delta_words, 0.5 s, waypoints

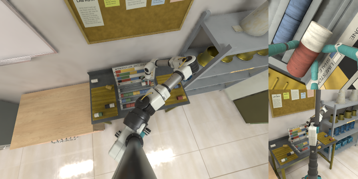R 136 1080 523, 1 100 -3, -20 3 98, 41, tips 0 -37 199, 18 14 198, -17 14 198. Base. Head -57 68. Camera 1181, 0 93 37, 100 0 0

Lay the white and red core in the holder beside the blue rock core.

R left 2 down 43 near 1 tipaway 0 close 15t500523495i497483497m502484497 B500500500
